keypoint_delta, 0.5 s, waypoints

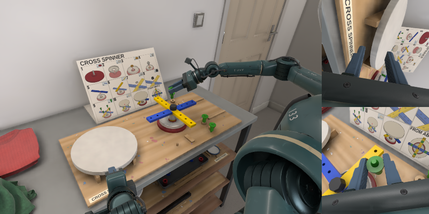R 64 445 850, -84 54 4, 5 0 100, 29. L -130 520 399, -35 43 83, -17 -90 40, 38. Base. Camera 588, 2 54 84, 100 -3 0

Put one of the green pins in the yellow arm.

R457499463501500550503500493 L500499500500501500500501500 B500500500
